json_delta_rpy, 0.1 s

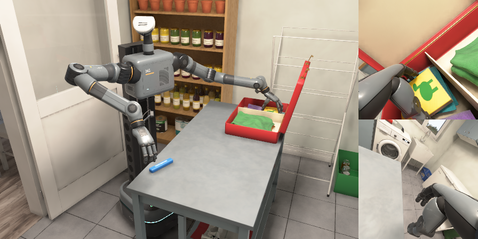R 563 -384 986, 0 0 -100, 98 -19 0, 57, tips 17 10 124, 27 83 125, 6 83 125, -16 83 121. L 480 716 849, 1 -1 -100, -91 -41 0, 96, tips 17 14 121, 29 -108 123, 6 -108 124, -18 -108 120. Base. Camera 1565 -1035 1748, -69 58 -44, 65 76 -2

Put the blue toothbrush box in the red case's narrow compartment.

{"left": {"thumb": {"thumb_x": 0.0, "thumb_y": -1.7, "thumb_z": 1.1}, "index": {"index_x": -0.7, "index_y": -1.4, "index_z": 0.1}}}
